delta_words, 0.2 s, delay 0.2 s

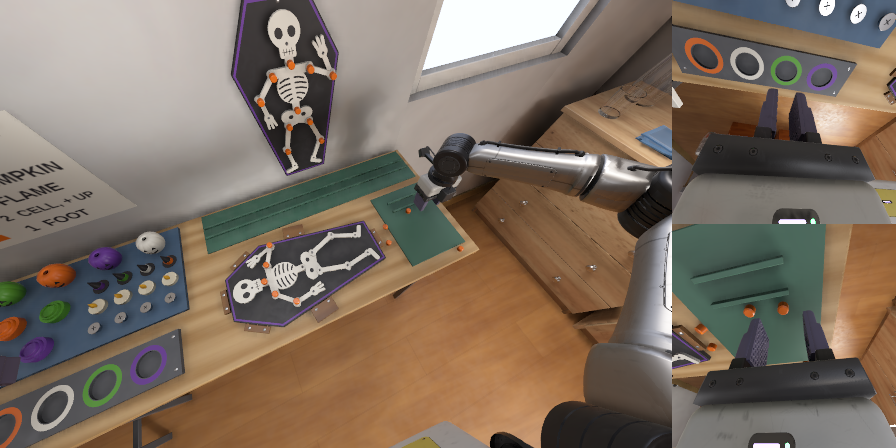R 267 536 380, 0 100 -1, 92 0 40, 44. L -519 410 -34, 0 100 0, 91 0 41, 18. Camera 589, 0 87 49, 100 0 0

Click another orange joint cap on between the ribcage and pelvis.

R down 2 tipaway 0 L right 0
